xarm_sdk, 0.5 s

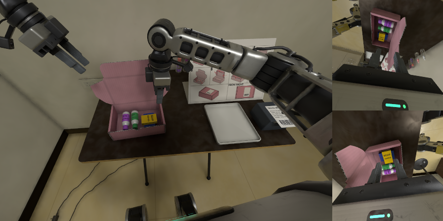R 462 -61 177, 1 9 -100, -100 4 -1, 36. L 523 163 297, -4 -45 -89, 100 -4 -2, 36. Base. Head -12 50. Camera 115 -16 509, 63 -13 -77, -21 -98 0
right.set_servo_cartesian([462.2, -60.6, 176.9, -179.5, 5.0, -92.2])
right.set_gripper_position(277)
left.set_servo_cartesian([523.1, 162.8, 296.5, -178.7, 26.8, 88.3])
left.set_gripper_position(281)
base.move(0.0, 0.0, 0.0)
head.move(-12.0, 50.0)

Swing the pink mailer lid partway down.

right.set_servo_cartesian([524.4, -128.4, 235.3, -180.6, 17.3, -92.5])
left.set_servo_cartesian([565.7, 129.4, 306.5, -178.1, 29.7, 88.6])
base.move(0.2, -0.1, 0.0)
